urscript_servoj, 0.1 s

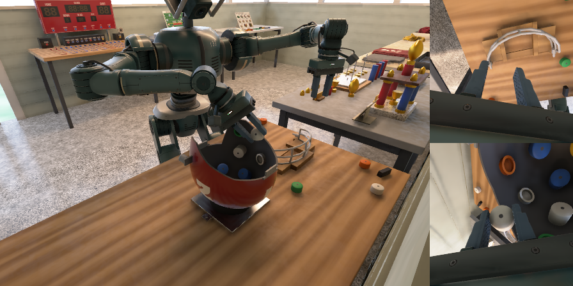R joints 92 38 -89 97 -89 49 -79, 550 -33 229, 36 59 -73, -51 -53 -68, 33. L joints 110 58 -96 96 -78 99 30, 465 308 264, 1 -1 -100, -16 -99 1, 40. Torso joints 321. Base. Camera 1020 -420 556, -75 41 -51, 48 88 0
servoj([1.6123, 0.6581, -1.5492, 1.6977, -1.5473, 0.8592, -1.3833]) # right
rq_move(177) # right
servoj([1.9204, 1.0103, -1.6720, 1.6842, -1.3636, 1.7305, 0.5215]) # left
rq_move(163) # left
set_torso([0.321])
set_base([0.000, 0.000, 0.0000])

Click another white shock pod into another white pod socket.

servoj([1.5375, 0.6647, -1.5717, 1.6511, -1.5202, 0.8536, -1.1743]) # right
rq_move(255) # right
servoj([1.9204, 1.0092, -1.6723, 1.6835, -1.3637, 1.7307, 0.5217]) # left
